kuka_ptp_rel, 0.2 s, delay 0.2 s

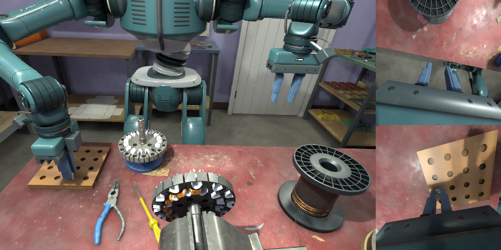R joints 66 43 -87 96 -109 79 143, 458 -201 40, 1 0 -100, -100 -2 -1, 11. L joints 75 83 -73 128 -90 94 -136, 332 340 206, -1 1 -100, 0 -100 -1, 33. Torso joints 391. Base. Camera 844 77 432, -85 3 -53, 0 100 4

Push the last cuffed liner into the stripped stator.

R: PTP_REL {A1 1.49, A2 0.28, A3 0.74, A4 1.44, A5 1.21, A6 2.16, A7 0.16}
R: GRIP(6.9)
L: PTP_REL {A1 -0.01, A2 0.05, A3 0.00, A4 0.03, A5 0.00, A6 -0.03, A7 -0.02}
